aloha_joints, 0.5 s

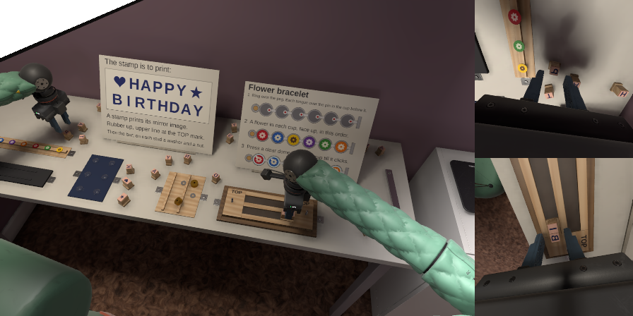R joints 92 70 -95 129 88 -87 -36, 588 -335 869, 0 -1 -100, 100 8 0, 36. L joints 92 72 -95 105 -90 87 -64, 722 504 869, 0 0 -100, 99 -12 0, 36. Torso joints 556. Camera 58 -281 1724, 62 13 -78, 24 -97 3
[1.604, 1.249, -1.653, 1.827, -1.579, 1.512, -1.115, 0.33, 1.600, 1.229, -1.659, 2.248, 1.527, -1.519, -0.630, 0.33, 0.556]

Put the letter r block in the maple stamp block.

[1.602, 1.248, -1.654, 1.827, -1.580, 1.511, -1.115, 0.33, 1.611, 1.395, -1.664, 2.152, 1.541, -1.513, -1.067, 0.33, 0.557]
